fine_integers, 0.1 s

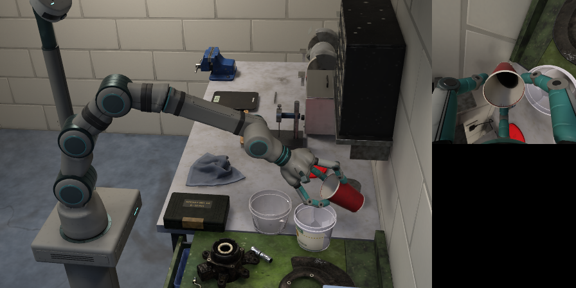R 820 56 221, 77 12 -62, -63 20 -75, 78, tips 0 -47 178, 42 25 178, -43 25 178. Camera 729 -1284 1236, -16 83 -54, 99 16 -5
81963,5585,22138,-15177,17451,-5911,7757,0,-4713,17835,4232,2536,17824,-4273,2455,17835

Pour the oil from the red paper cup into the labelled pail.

82069,5514,22038,-15125,17398,-5964,6287,0,-4020,17649,3360,2007,17649,-3504,2053,17645
